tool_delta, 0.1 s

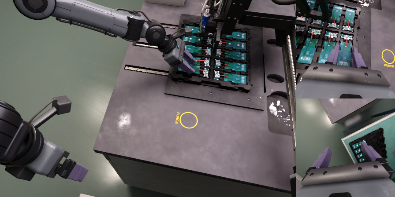R -193 466 115, 11 99 4, 88 -8 -46, 94. L 150 684 539, 69 71 -15, -21 0 -98, 40. Base. Camera 1620, -2 87 50, 100 2 0

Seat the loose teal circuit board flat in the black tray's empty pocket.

L495500505499501500461 B500500500
